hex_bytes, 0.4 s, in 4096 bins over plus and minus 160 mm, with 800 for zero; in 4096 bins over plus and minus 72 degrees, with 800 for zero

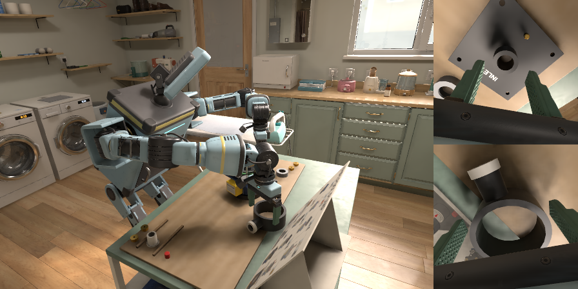R 131 569 743, 0 100 1, -54 -1 84, 110. L 181 551 1167, 0 100 1, 1 -1 100, 56. Base. Camera 633, -2 39 92, 100 5 0

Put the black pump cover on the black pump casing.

76E7FE8AA80A80A8000008008008008008008007D9800800800
